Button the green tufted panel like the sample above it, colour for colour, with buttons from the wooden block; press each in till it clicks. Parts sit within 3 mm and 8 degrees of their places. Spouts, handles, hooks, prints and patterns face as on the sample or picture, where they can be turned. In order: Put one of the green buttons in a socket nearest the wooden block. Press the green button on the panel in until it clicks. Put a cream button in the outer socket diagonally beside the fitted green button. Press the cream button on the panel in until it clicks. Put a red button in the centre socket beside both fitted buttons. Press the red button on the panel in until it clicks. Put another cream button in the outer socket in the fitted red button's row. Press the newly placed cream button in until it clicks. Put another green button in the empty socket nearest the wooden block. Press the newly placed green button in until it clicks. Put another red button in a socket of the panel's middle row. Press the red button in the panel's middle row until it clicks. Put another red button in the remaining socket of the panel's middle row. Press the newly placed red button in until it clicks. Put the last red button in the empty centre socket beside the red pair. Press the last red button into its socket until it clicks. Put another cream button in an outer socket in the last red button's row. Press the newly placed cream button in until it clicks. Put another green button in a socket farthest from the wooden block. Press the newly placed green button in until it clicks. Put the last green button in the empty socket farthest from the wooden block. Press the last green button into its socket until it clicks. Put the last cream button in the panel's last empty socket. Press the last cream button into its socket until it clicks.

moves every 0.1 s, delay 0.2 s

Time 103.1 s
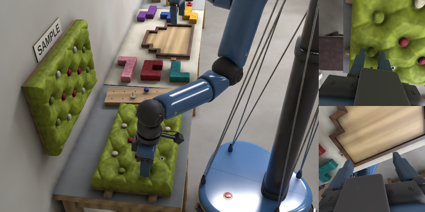C538 R516685645500600500540500592094e582651608 L481709426495600500514500599032e545652477

L500500500
hold
L500500500500500500468
L500500500
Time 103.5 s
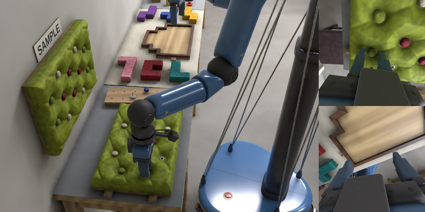C538 R516685645500600500540500592094e582651608 L481709426500600500514500599032e543651476

hold
hold
hold
hold
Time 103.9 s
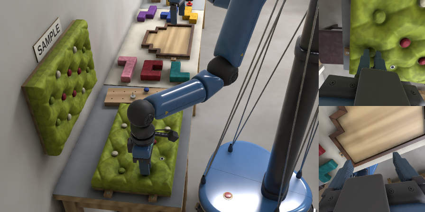C538 R516685645500600500540500592094e582651608 L481709426500600500514500599000e543651476

hold
L501505500
L501510500
L500511500
